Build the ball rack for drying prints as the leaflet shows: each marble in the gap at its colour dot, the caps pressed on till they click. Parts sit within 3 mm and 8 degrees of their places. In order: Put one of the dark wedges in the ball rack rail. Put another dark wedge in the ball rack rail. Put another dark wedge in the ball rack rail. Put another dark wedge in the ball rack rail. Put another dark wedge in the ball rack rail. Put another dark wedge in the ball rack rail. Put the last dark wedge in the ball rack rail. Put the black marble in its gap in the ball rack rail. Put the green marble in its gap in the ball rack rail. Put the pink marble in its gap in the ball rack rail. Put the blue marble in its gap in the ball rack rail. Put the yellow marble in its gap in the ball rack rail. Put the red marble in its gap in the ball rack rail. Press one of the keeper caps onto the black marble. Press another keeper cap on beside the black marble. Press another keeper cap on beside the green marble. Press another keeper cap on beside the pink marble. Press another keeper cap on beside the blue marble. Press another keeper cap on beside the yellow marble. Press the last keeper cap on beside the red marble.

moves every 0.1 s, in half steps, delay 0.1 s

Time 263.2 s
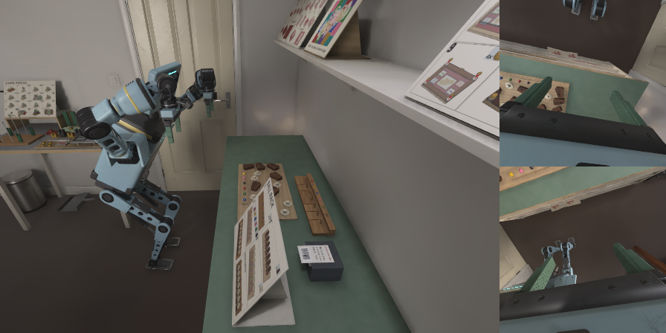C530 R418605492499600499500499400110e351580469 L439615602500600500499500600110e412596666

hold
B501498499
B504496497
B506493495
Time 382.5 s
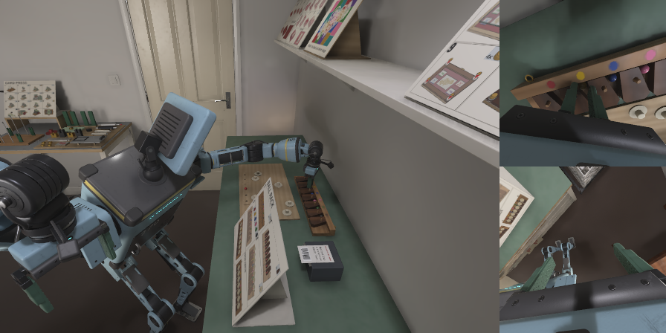C530 R419604322499600500453499412110e349579334 L579686518500600500451500413021e503643534

L491466498500496500500
L474456500500492500500
L450458502500486500500
L426470504500480500500
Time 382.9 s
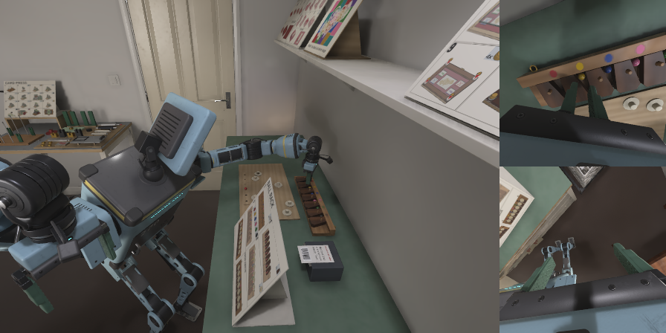C530 R419604322499600500453499412110e349579334 L575679517500600500455500411021e502641536

L411482504501476498500
L394488503500470500500
L382492502500466500513
L375496502500464500500
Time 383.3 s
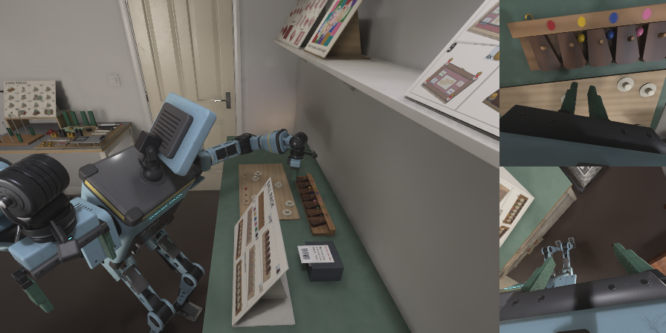C530 R419604322499600500453499412110e349579334 L554675518501600500473500404021e490641553

L369498502499462502500
L368500504499462502500
L366502503500462503500
L369512502498464506500e413492547
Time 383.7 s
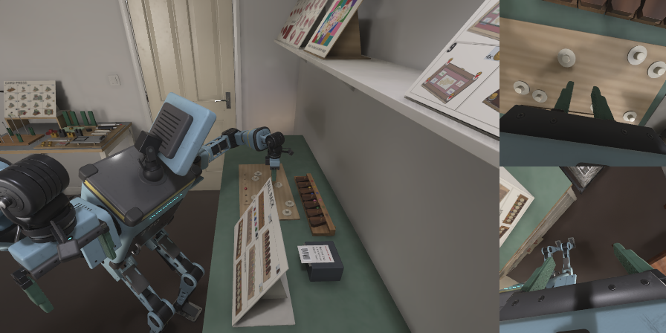C530 R419604322499600500453499412110e349579334 L522675519501600501505501400034e467638571

L375526502498466509500
L388538501497470510500
L403546501496474515500
L432538500496480512500
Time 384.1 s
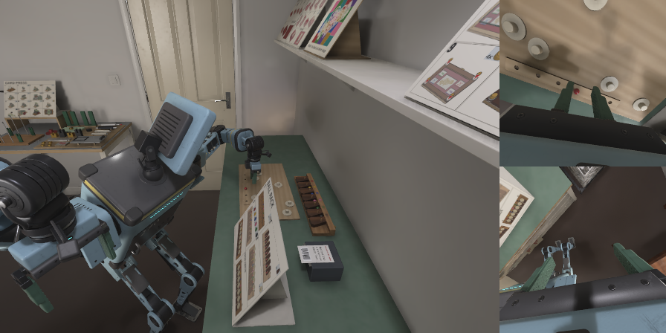C530 R419604322499600500453499412110e349579334 L497683519494600498527500404034e450637578

L457526500497488508500
L480514500498494506500
hold
L500500500
